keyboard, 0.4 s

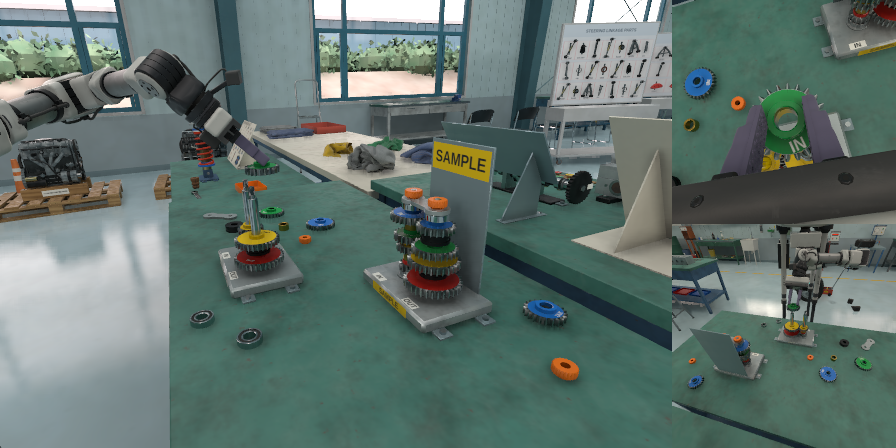R -158 130 758, 66 71 25, 36 -1 -93, 32. Base. Camera 389, -1 35 94, 100 3 0

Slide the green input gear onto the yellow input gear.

> a42 f13 w35 q1 x31
